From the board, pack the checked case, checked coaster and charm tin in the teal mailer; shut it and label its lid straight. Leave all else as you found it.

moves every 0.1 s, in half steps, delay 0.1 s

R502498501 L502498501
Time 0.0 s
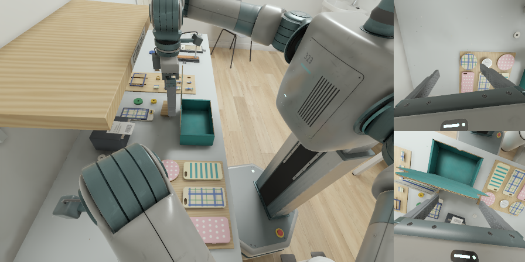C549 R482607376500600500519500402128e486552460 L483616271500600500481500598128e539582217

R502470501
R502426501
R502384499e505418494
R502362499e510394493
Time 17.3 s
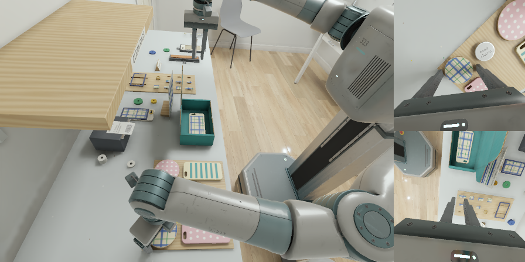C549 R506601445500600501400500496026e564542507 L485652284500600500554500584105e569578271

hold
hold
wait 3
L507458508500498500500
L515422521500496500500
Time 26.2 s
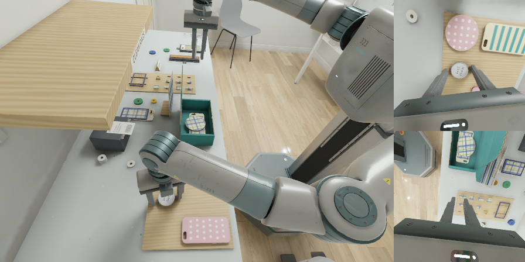C549 R506601445500600500400500496026e564542507 L485651306500600500596500529074e566578277

hold
L502498501500500500474
hold
hold
hold
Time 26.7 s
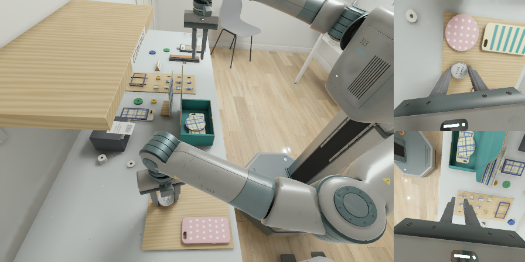C549 R506601445500600500400500496026e564542507 L485651306500600500596500529051e566578277

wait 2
L509456508500502500500
L518420519500506500500
L541410546500510500500
L564430574500512500500
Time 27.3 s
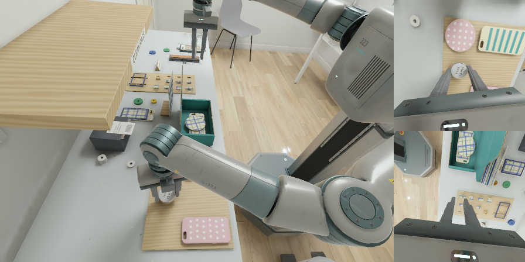C549 R506601445500600500400500496026e564542507 L486644307500600500596500527051e566576276

L581454595500514500500
L588470605501514498500
L592476610501514498500e497502505
L589480615501514498500e492502515
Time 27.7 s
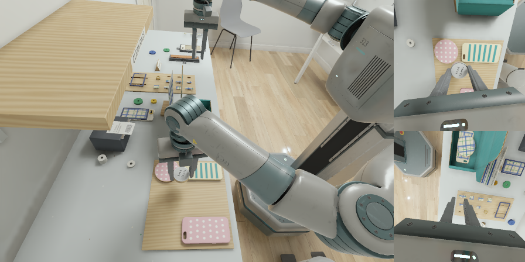C549 R506601445500600500400500496026e564542507 L498637322499600500598501520051e568574272

L583482621501514498500
L570484627501512498500
L553488634501512498500
L536492638500510500500
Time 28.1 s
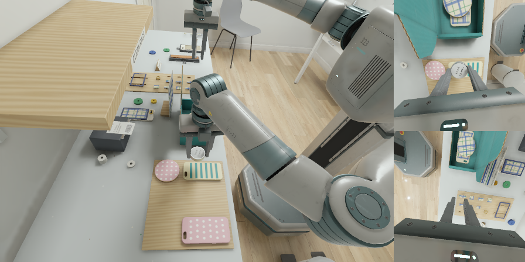C549 R506601445500600501400500496026e564542507 L509634339500600500599500514051e566575276

L520494640500510500500
L508496642500508500500
L502498644502508499500e456496618
L497500643502508501500e460494623
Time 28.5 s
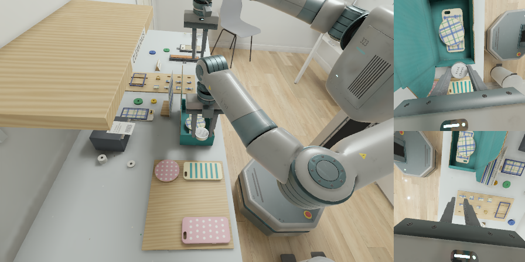C549 R506601445500600500400500496026e564542507 L513633361500600500600500508051e559576290

L496498644e466494628
L495498635501506502500
L497498599
hold
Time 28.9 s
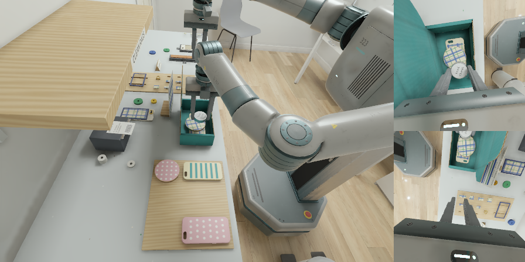C549 R506601445500600500400500496026e564542507 L511634383500600500600500505051e553575310

hold
hold
hold
L502498499
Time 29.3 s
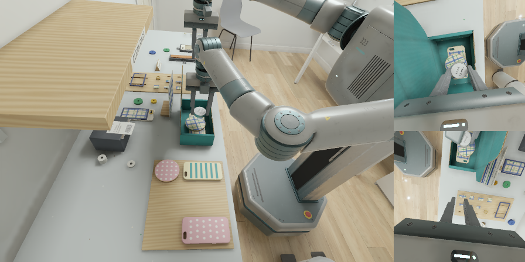C549 R506601445500600500400500496026e564542507 L511634390500600500600500504051e552575316

L502502501
L501520502
L500540500
L498558501
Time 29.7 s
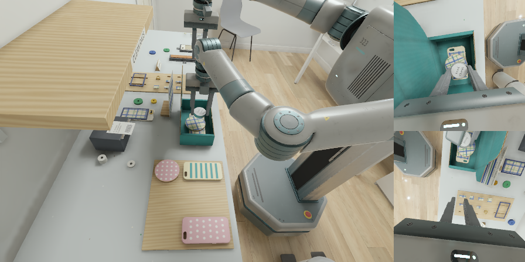C549 R506601445500600500400500496026e564542507 L511634391500600500600500503051e552575316

L498564501
L500556500
L502540499
L502522499
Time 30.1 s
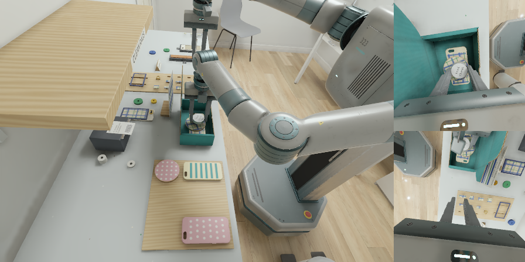C549 R506601445500600500400500496026e564542507 L510645391500600500600500503051e553580317

hold
L502502499
hold
hold
L501498498500500500513
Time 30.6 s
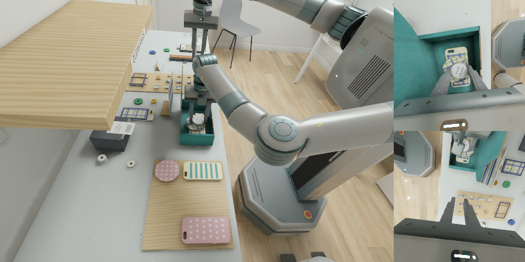C549 R506601445500600500400500496026e564542507 L510647391500600500600500503051e553582317

hold
hold
hold
L504490499
L504454499
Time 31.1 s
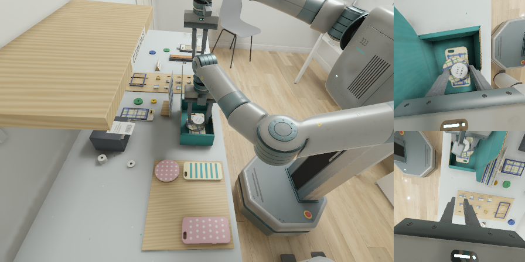C549 R506601445500600500400500496026e564542507 L510647391500600500600500504064e553582317

L505414494500500500493
L501386477
R500498494 L501380454500500500489
R482504470 L497388428e498436444
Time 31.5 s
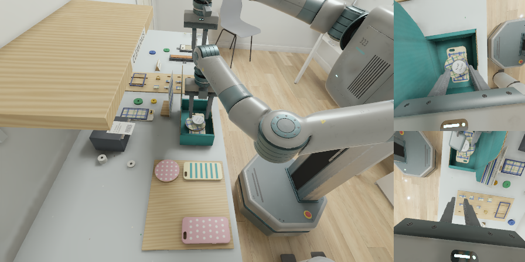C549 R506601445500600500400500496026e564542507 L510637390500600500600500504057e552577316

R461512441 L492398406500500500489
R446518418 L489406395e509432420
R439522408 L488410391499500498491e513426421
R438522406 L476414392e514428431
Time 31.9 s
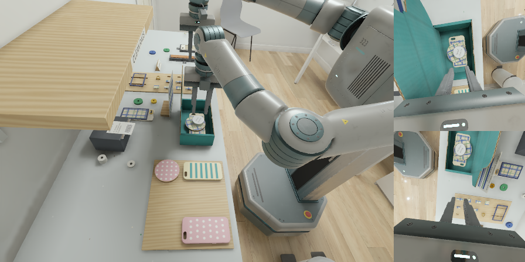C549 R501603438501600500400501496026e559543499 L509620378499600500600501504035e553567305

R442520413 L460422401e512440450
R458514438 L429444423500500500500e503460489
R476506463 L407466447e493468525
L422484469e488480537
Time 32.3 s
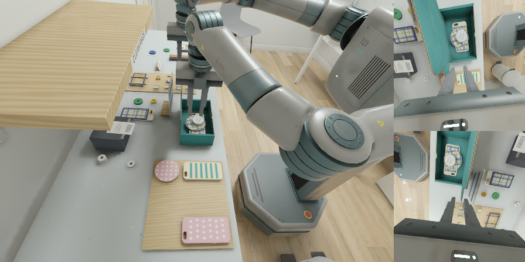C549 R492606424501600501400501496026e552545484 L503608362500600500600500503026e555557296

R499500498 Le490490530
hold
hold
hold
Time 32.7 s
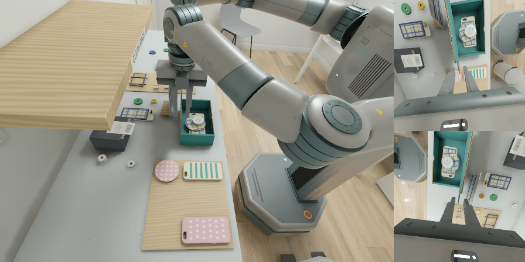C549 R490607423500600500400500496026e552544482 L493606358501600500600499503026e554554300

hold
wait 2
R502498501 L502498501
L503498503
R501498502
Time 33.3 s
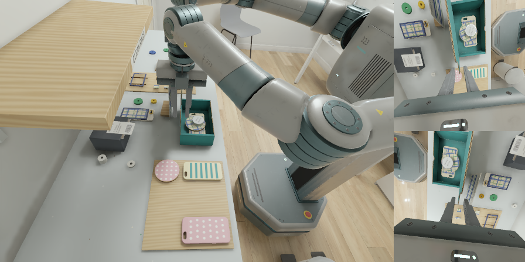C549 R491607423500600500400500496026e552544482 L493606358500600500600500504026e554554300

hold
hold
hold
R502530499 L502532499
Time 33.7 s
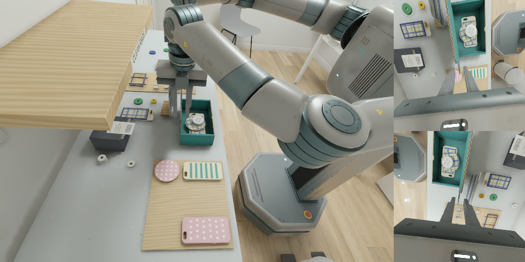C549 R490607423500600500400500496026e552544482 L493606358500600500600500504026e554554300

R502560501 L500560500
R502568501 L500568500
R500552500 L500552500
R502526499 L502526499
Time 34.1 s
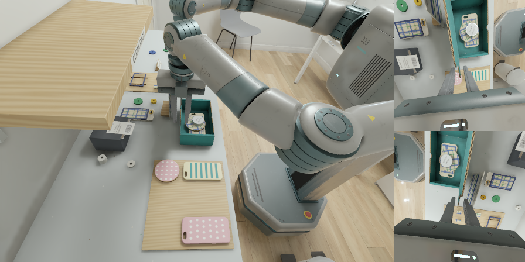C549 R490615423500600501400500496026e551548482 L493615359500600500600500504026e554558300

hold
hold
hold
R500498500500500500474 L502498499500500500474
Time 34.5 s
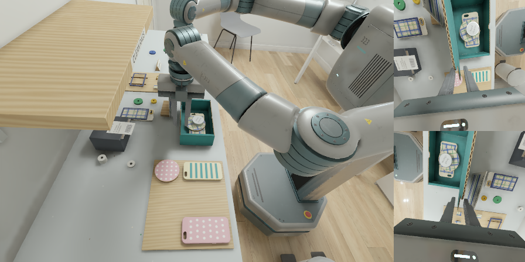C549 R490617423500600501400500496026e551550483 L493617359500600500600500504026e554560300

hold
hold
hold
R504498499500504500500 L504498501500498500500
R508498500500516500500 L507498502500484500500
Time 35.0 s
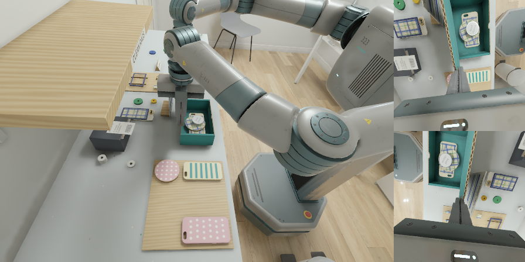C549 R490617423500600500400500496002e551550482 L493617358500600500600500504002e554560300

R512498498500530500500 L511498501500470500500
R514498498500542500500 L513498502500458500500
R516498497500548500500 L516498504500452500500
R516498497500550500500 L516498504500450500500
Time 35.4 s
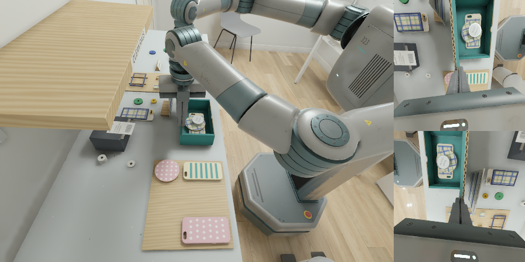C549 R491617423500600500400500506002e552550483 L493617359500600500599500513002e554561299

R517498495500550500500 L516498505500450500500e500502500
R517498495500550500500e499500498 L516498505500450500500
R517498493500552500500e499498496 L515498508500450500500
R515498493500552500500 L515498508500448500500
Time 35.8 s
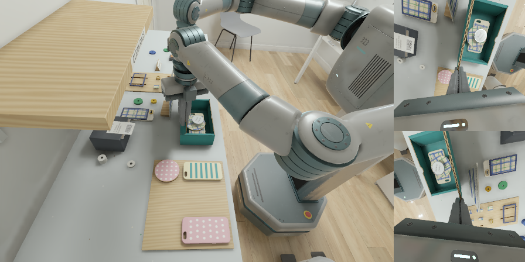C549 R493617423500600500407500536002e552550484 L496617359500600500591500542002e554561298

R514498492500552500500 L515498508500448500500
R514498492500550500500 L513498509500448500500
R514496490500550500500 L514498510500450500500
R514496490500550500500 L512498511500450500500
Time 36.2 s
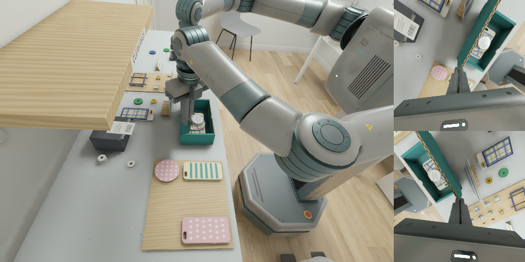C549 R495617421500600500420500560002e552549485 L498617360500600500575500566002e554562298

R511496488500550500500 L512498511500450500500
R511498488500550500500 L512498511500450500500
R510498486500550500500 L510498512500450500500
R510498486500550500500 L508498512500450500500
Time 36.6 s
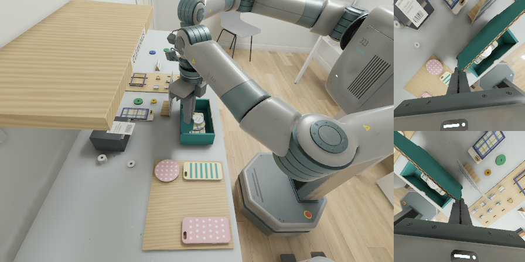C549 R497617420500600500437500578002e552549485 L499617362500600500557500582002e554563298

R509498487500550500500 L508498512500450500500e497500511
R509498487500550500500 L507498515500450500500
R506498486500550500500 L507498515500450500500
R506496486500550500500 L505498515500450500500
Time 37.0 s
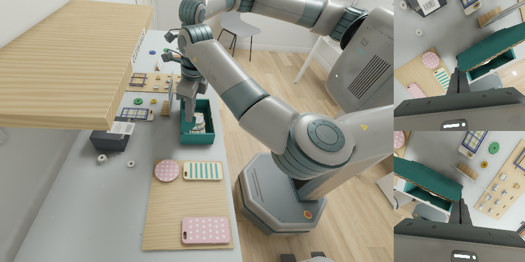C549 R498617418500600500461500592002e552549484 L500617364500600500532500595002e554563299

R506496486500550500500 L504498513500450500500
R504498486500550500500 L504498513500450500500
R504498486501548502500 L504498513501452502500
R507500489500536506500 L507500510500464506500
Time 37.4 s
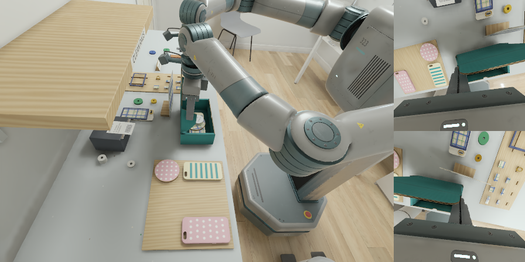C549 R498617416501600500491500600002e551549483 L500617366500600500502500600002e553564301

R513502494500520515500 L512502507500480513500
R520506498499508525500 L522506504499492525500
R529510500500502535500e519494549 L530510501500498534500
R535514500500500542500 L538514501500500542500
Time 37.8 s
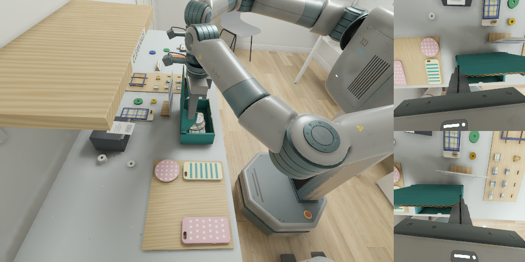C549 R500618415494600500507501600002e552549485 L501618368493600499486500599002e554565299

R538516501499500546500 L540518500499500544500e521520446
R538520501499500546500 L538520501499500546500
R536522502499500546500 L536522502499500546500
R534524500499500546500 L534526500499500546500
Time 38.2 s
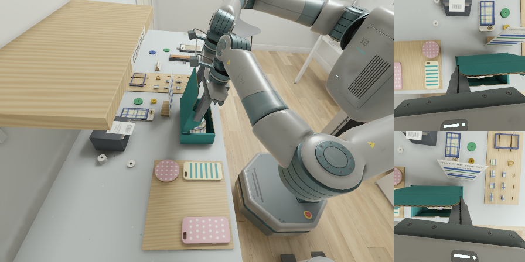C549 R505620415470595499506503600002e556548494 L507620368469595498487497599002e557568291

R532526501499500546500 L534528500499500546500
R529526500499500546500 L531528499499500546500
R529528500499502546500e501550504 L529530500499500546500e512536490
R525530499499502546500e499556496 L527532500499500546500e514552492
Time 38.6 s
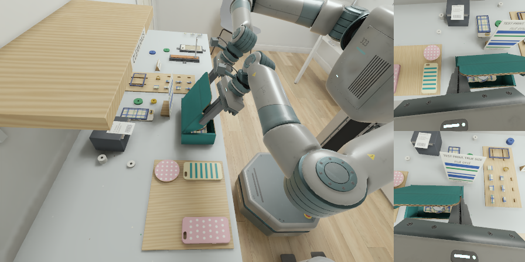C549 R510625415446584498505506600002e558554499 L512624368445584497488495599002e560574286

R523530499499502546500e497566490 L525532501499500544500
R520530498499502544500e495566485 L521532500500500542500
R518528497498502540500e483522465 L519530501500500540500
R514520498500500534500e476484457 L515524500501500531500
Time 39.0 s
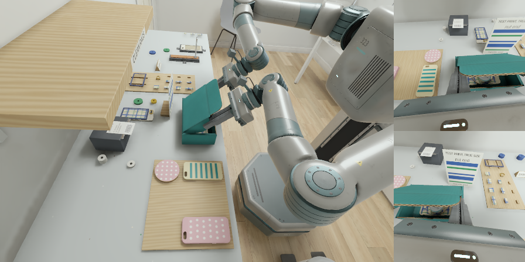C549 R513630415426568497503508600002e558563499 L515629368426567497489493599002e562582286

R510510499500500521500e480472460
R504502499e487474477 L506506500500500508500
Re495488489
hold
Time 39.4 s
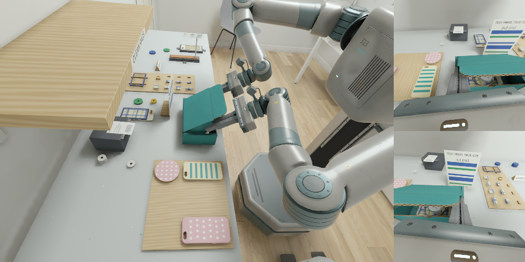C549 R515633415418557497502509600002e555561493 L517632368417556497490491599002e564588287

hold
R502498499 L502500501
R502498499500500500514
hold
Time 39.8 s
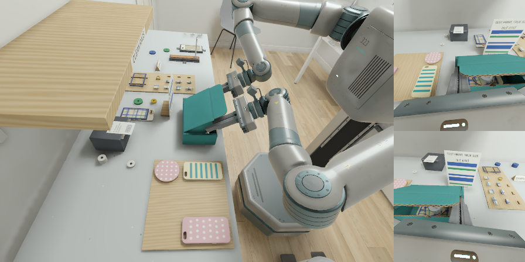C549 R515633415417556497502509600002e555561493 L517632368417555496490492599002e564588287

hold
hold
R520484502501500498500
R549460510503498495500
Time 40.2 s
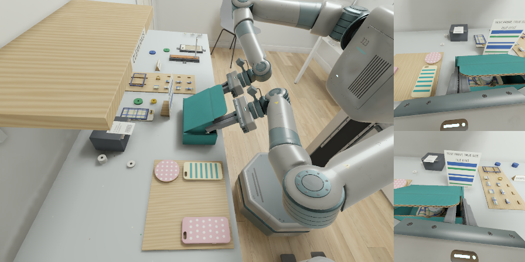C549 R515633415417556497502509600016e555561493 L517632368417555496490492599002e564588287

R566442524506496486500e514444531 Le501502498
R560436545509492474500e533412559
R536440556512490465500
R513448557512488459500
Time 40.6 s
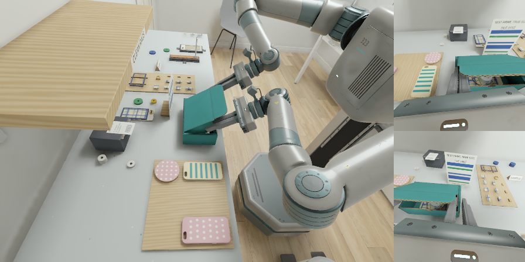C549 R523626418421561497500506600016e557554497 L517632368417555497491492599002e564589287

R491458540511490453500
R467468521506494452500
R448478499504496451505e511434497
R436486482499496450500e494452473
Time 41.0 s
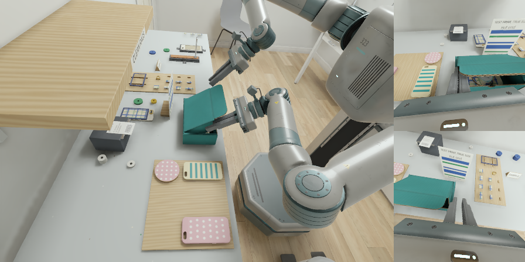C549 R521619426441580498495499600016e565538507 L517632368417555497490492599002e564589287

R433494464498494451515e477470453
R436504446494490452500e467490441
R441514428490486455523
R446524412487480458500
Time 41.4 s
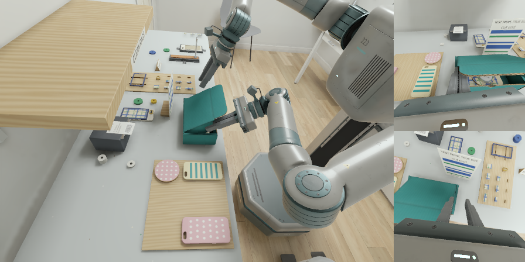C549 R510619421465594496492502600051e563532502 L517632368417555497490492599002e564589287

R451530400484478461523
R453534395482476462500
R454536397483476463521
R455542401483476463500
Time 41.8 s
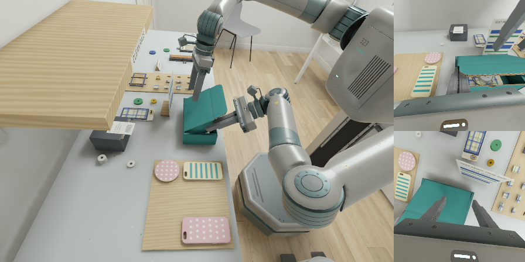C549 R502624405489598485482513598097e555538488 L517632368417555497490492599002e564589287

R465550419485482471500
R479562446490488482500
R492556473
R500538492498498499500
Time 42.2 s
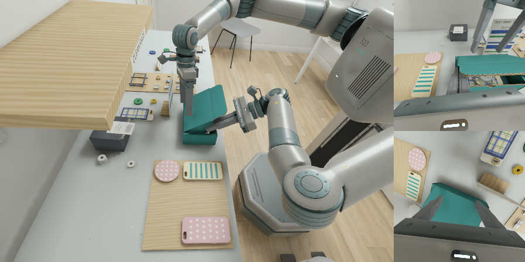C549 R496632393506597478475523594103e549550472 L517632368417555497491492599002e564589287

hold
hold
hold
R502518499 L500500500502500499514
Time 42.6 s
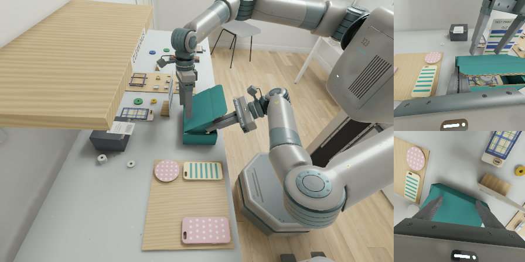C549 R496633393506598479475522594103e548552469 L517632368417556497490492599002e564589287

hold
hold
hold
L506494500
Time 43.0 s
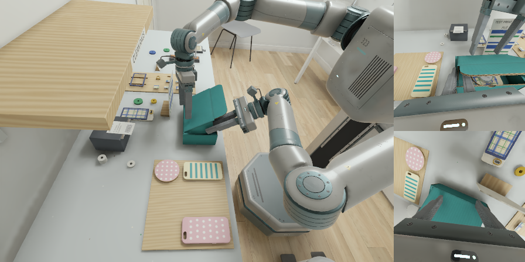C549 R496634393506598480475521594103e548552469 L517633368417556497490491599016e564589287

L533474498499502496500
L560452492498502492500e493476498
L564440476494504481500
R506516500496498499500 L555440462491506471500
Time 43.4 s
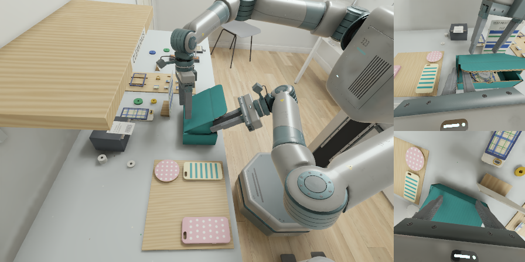C549 R496634393506598480475521594103e548552469 L521630368418557497491491599016e564588286

R508520500501496502500 L545452455488508462500
R512526498507492502500 L542466458491508457500
R514532498514490504500 L546486471493506456500e505450467
R516534497516490504500 L551506489497504455503e499454484
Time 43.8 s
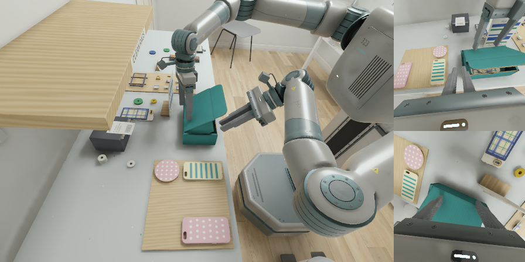C549 R496634393505599484472517594103e548552468 L530621361431573497494498600016e564579281

R514536498516492505500 L551522510499502454500e492470507
R512536498514496504500 L549530531501500454506e485488526
R510534499509498503500 L538530564501500456500e469484557
L525528595502500460508e457472586
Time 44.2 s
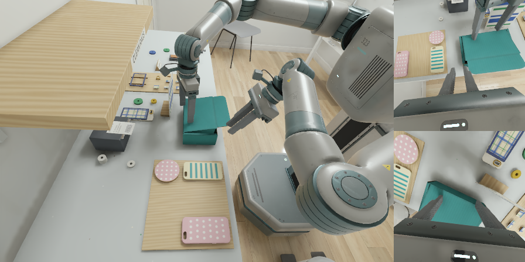C549 R497636392502600495467506594103e547550462 L538624363451587498495500600025e563573280

L513522617502500466500
L505518628501500470507
L502516631501500470500
L500520625502500472532
